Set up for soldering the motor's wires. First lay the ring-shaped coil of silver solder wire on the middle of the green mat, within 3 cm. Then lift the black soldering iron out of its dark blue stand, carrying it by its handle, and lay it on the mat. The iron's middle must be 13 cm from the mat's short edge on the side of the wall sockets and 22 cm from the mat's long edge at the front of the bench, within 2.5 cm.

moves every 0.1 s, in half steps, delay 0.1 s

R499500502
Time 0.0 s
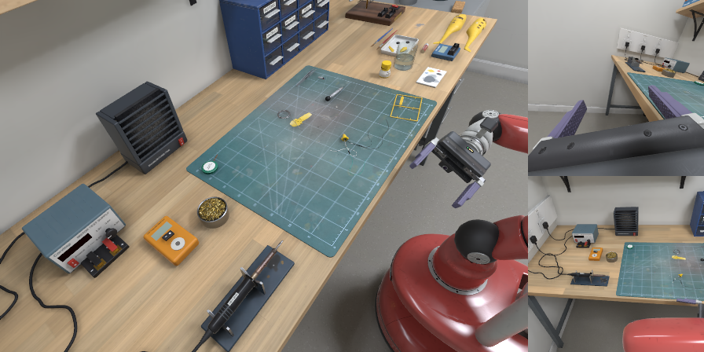C548 R579641358426507433437460566110e682631334

R493490510
R481476519
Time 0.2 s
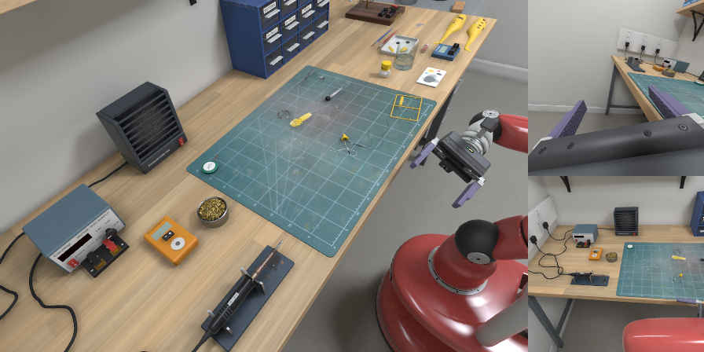C548 R579641359426507433437460566110e681631335

R465460536498502499500
R453448552499504497495
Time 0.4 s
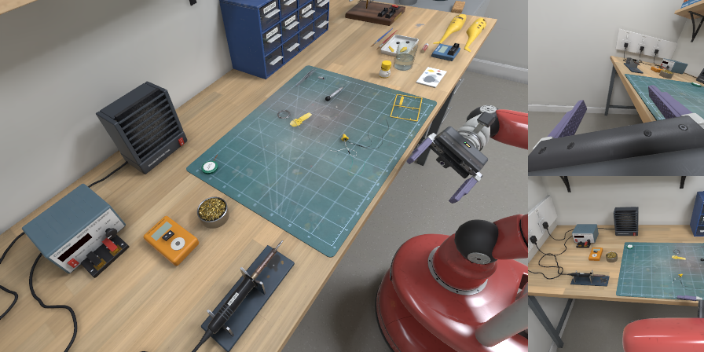C548 R576637362426507434437460566110e678628337

R440448568498508495500
R432456577497516489494
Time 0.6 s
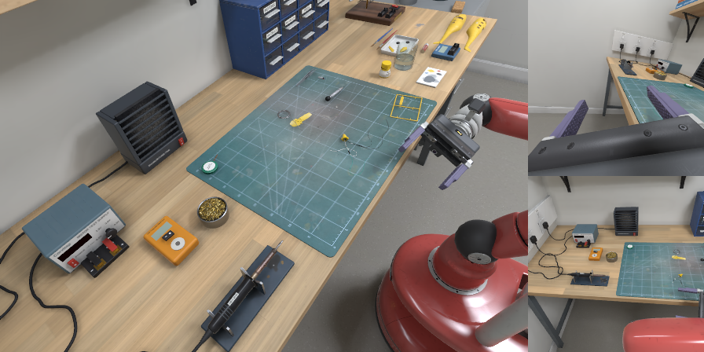C548 R570631369424509435438461568105e672623342

R431472581494522486500
R435488581493528483494
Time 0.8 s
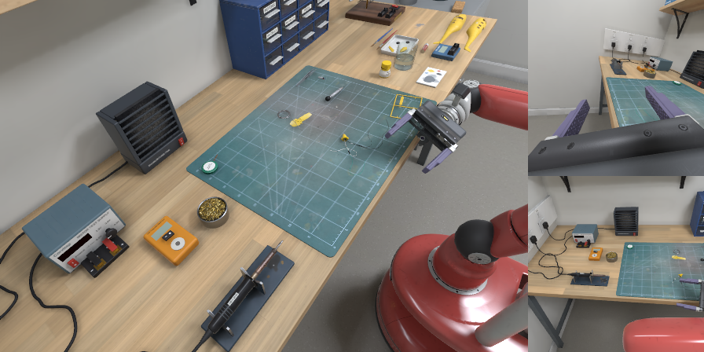C548 R563628377420512441441466573099e664619345

R437500582492532480500
R438504580492532480494
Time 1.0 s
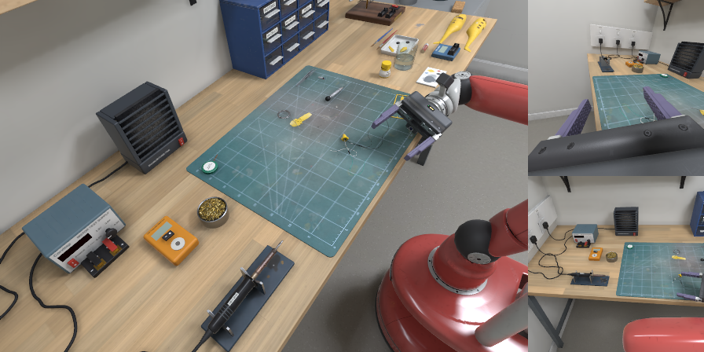C548 R557628384416515447445470578093e661617346

R440506579492532480500
R440508579493532478494
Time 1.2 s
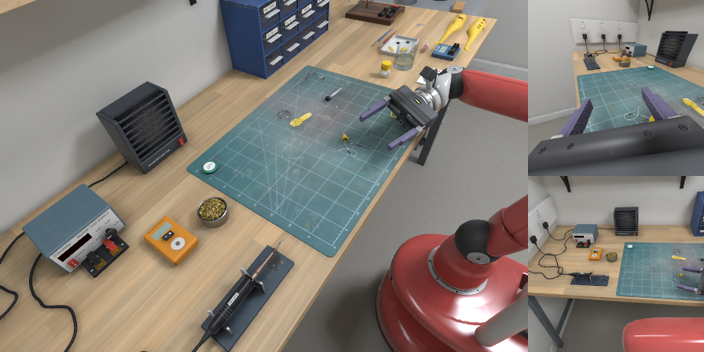C548 R549628394412521458454478586087e653614348

R442506580493532478500
R443506579492532480495
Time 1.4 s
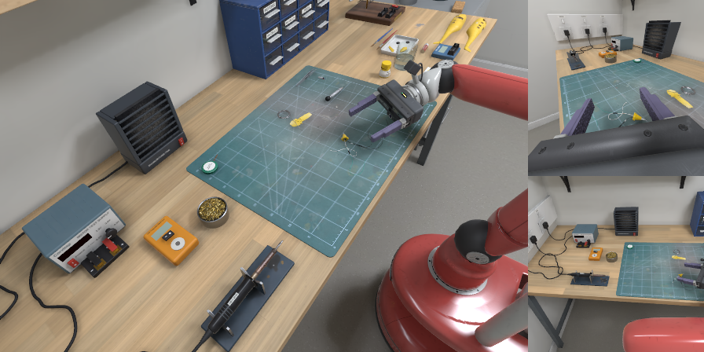C548 R543629402410528468462483591081e647612350

R443506579492532480500
R443506579492532480494
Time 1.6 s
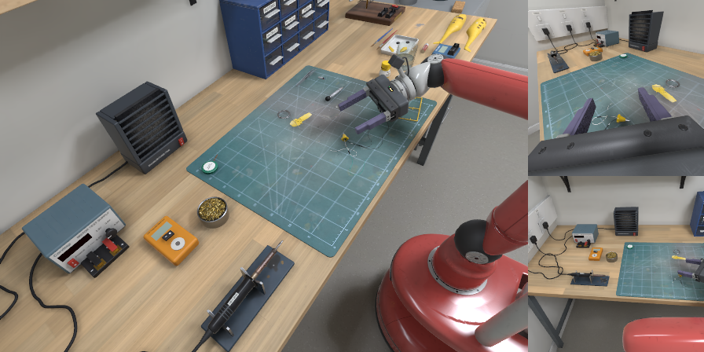C548 R537630410409534477472489595076e641611353

R445506579493532478500
R446506578493532478494
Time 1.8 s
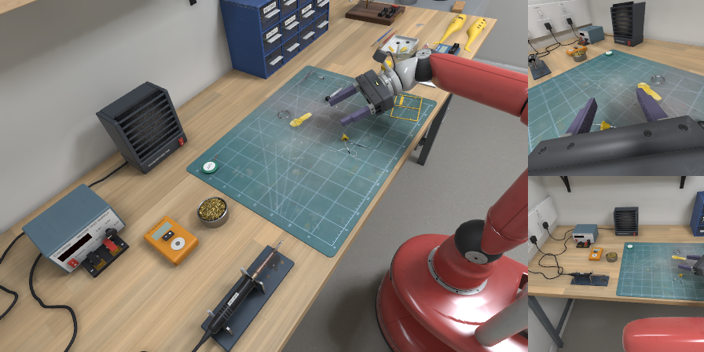C548 R531630419410540486482493598070e635610356

R444506577495532479500
R441506578494532481496
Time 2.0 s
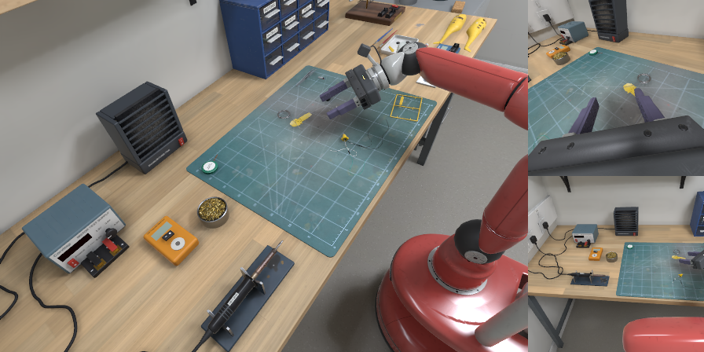C548 R525631427412547495493496600064e628610360

R438508571493528483500
R433510560494522486500
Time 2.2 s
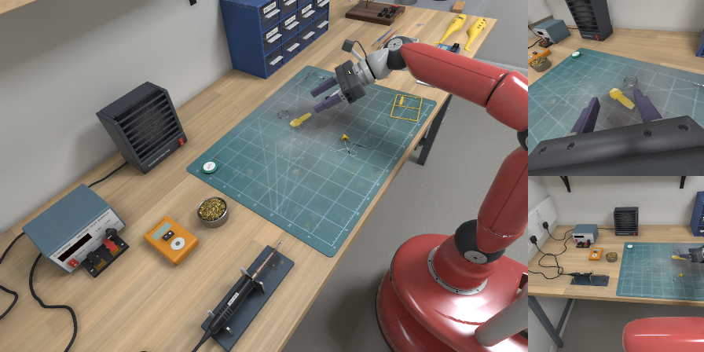C548 R518632434415553503503499600060e621610364

R436512541498516490500
R446510521500510496500
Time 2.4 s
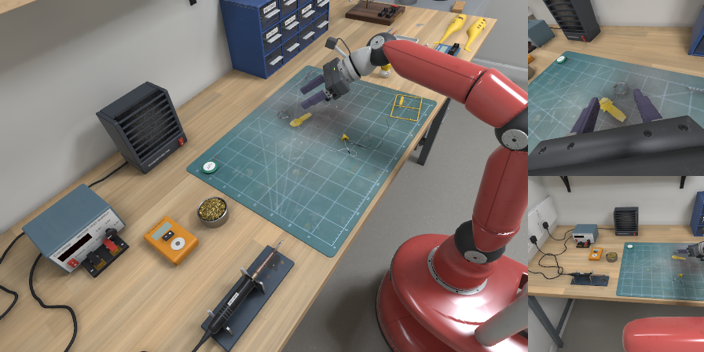C548 R512633438418556506507500600060e617611366

R466504509
hold
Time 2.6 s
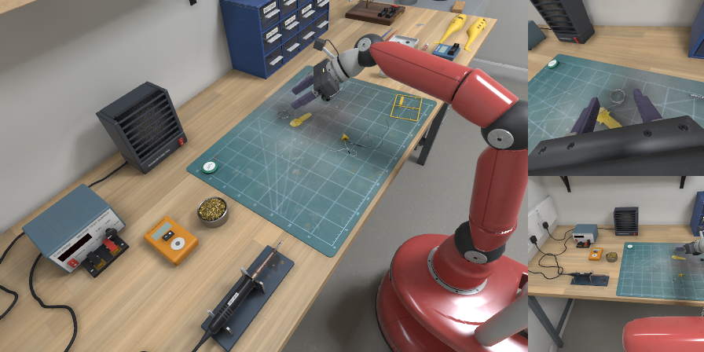C548 R506635440419557508510500599060e611612370

R499498502
hold
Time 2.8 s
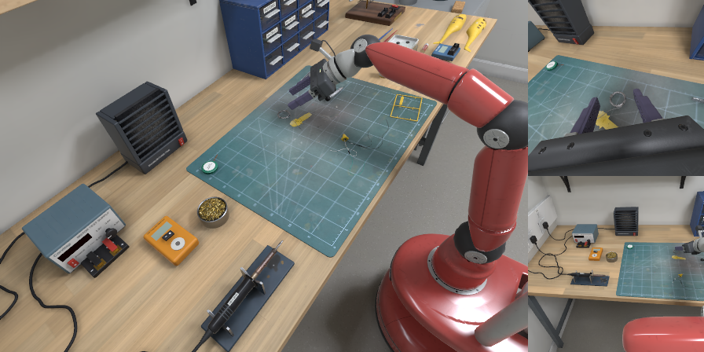C548 R506634440418557509510500599060e611612370

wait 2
R504498500
R506496501
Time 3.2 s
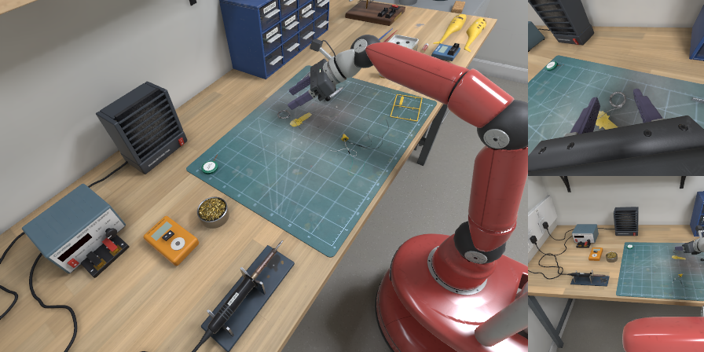C548 R506635440418557509510500599060e610612370

hold
hold
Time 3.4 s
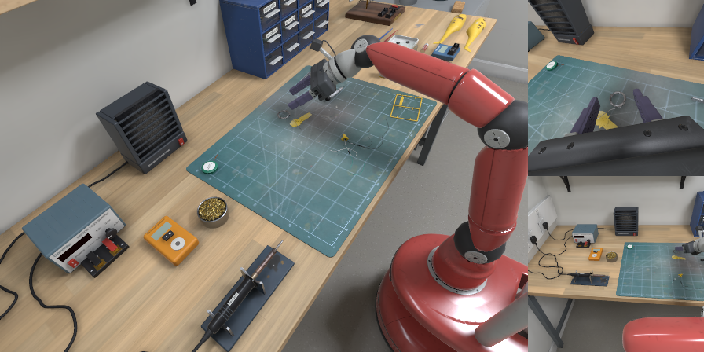C548 R506634441418557509510500599060e611612370

hold
R489512499
R476528499
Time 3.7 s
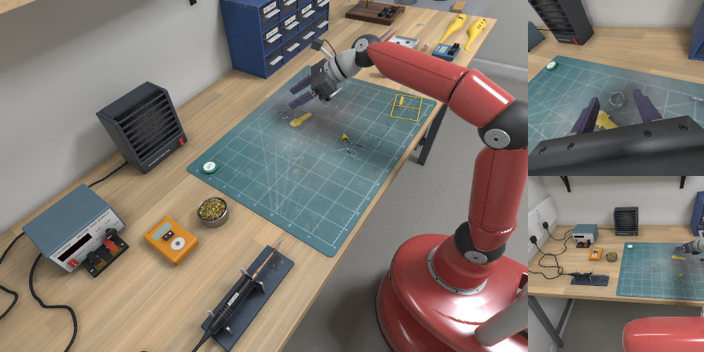C548 R506634441418557509511500599060e610612370

R470538498500498500500
R476538499
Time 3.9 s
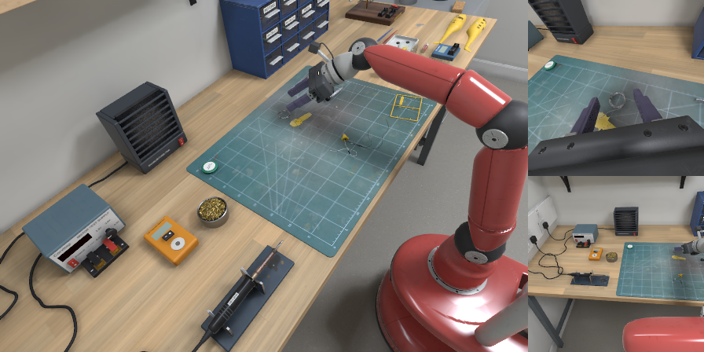C548 R504637440418557509510500599060e609613370

R484536501
R491528500
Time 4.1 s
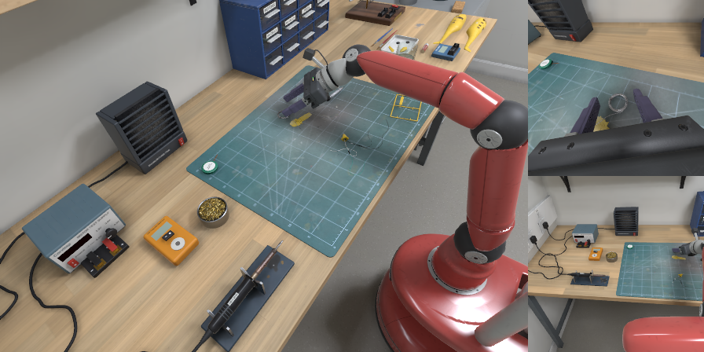C548 R500642440418557508510500600060e607613371

R497516501
hold
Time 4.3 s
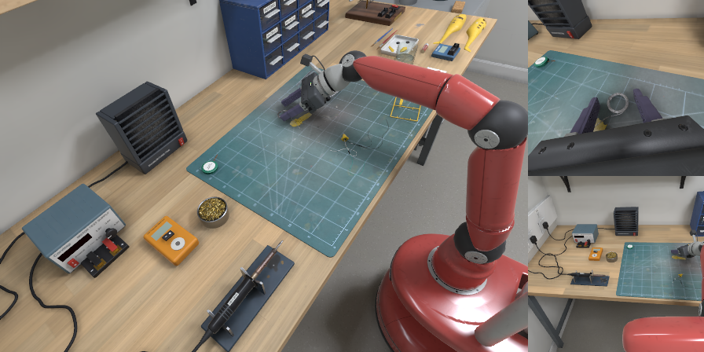C548 R499645440418557508510500600060e607613372

hold
hold
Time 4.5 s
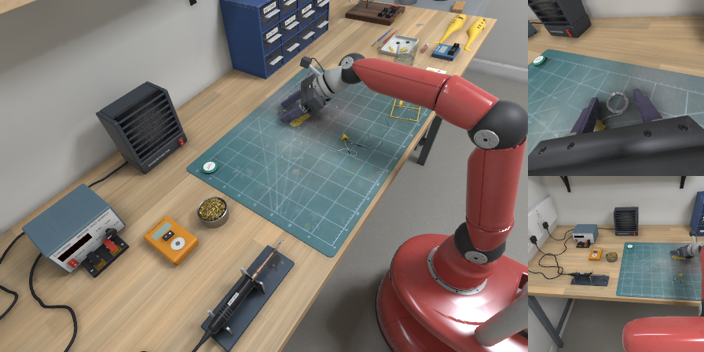C548 R499646440418557508510500600060e607613372

R503498499500500500460
R503498499500500500460
R502498501500500500460
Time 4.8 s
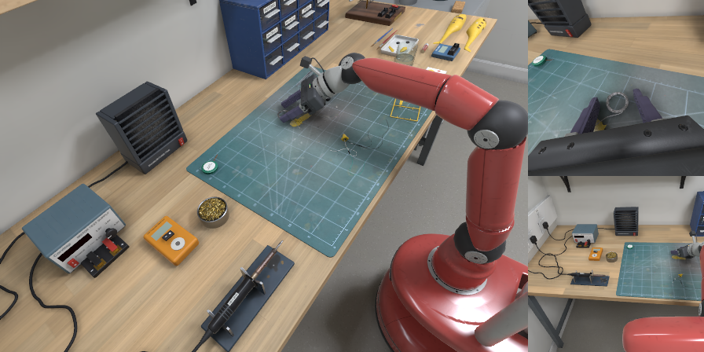C548 R499646440418557508510500600046e607613372

R502498501500500500461
hold
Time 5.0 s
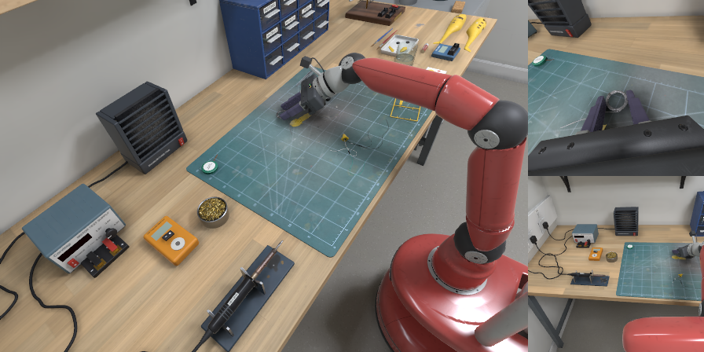C548 R499645440418557508510500600037e607613372

hold
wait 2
R502482501
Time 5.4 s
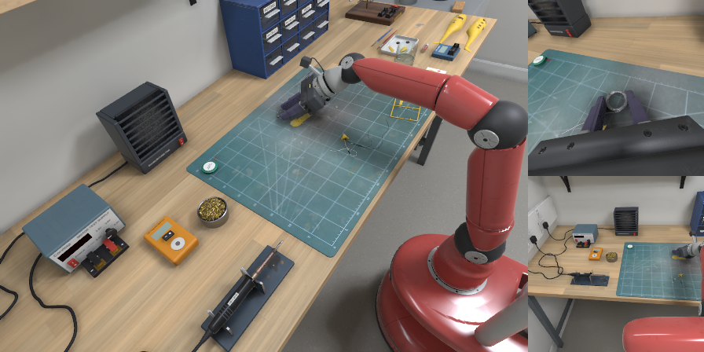C548 R499645440418557508510500600037e607613372

R502466501
R503460499
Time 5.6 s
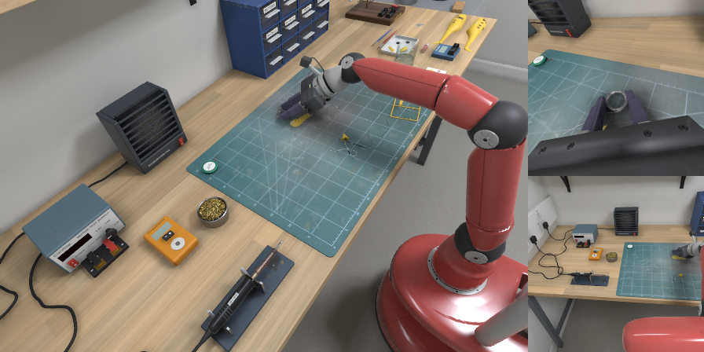C548 R499643440418557508510500600037e606613372

R503464499
R502476501
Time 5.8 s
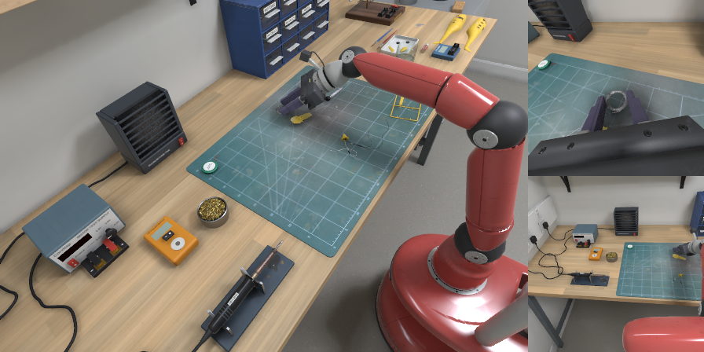C548 R499640440418557508510500600037e606613372

hold
hold
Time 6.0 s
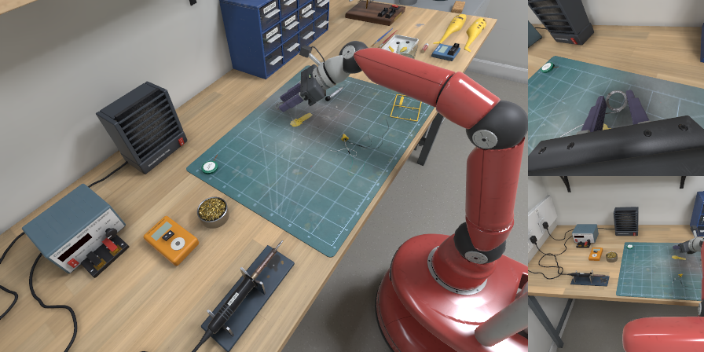C548 R499638440418557508510500600037e606614372

R503498499
hold
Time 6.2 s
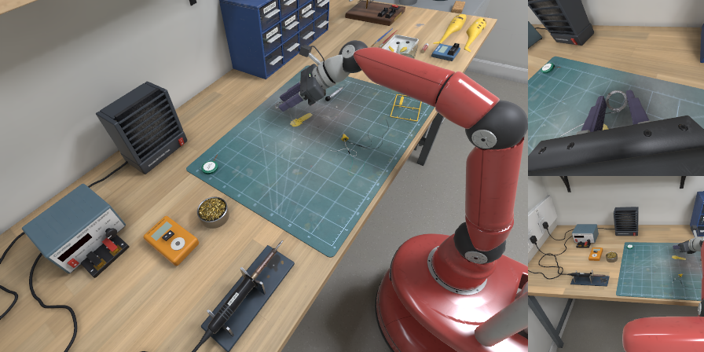C548 R499638440418557508510500600037e606614372

R505498496
R516498483
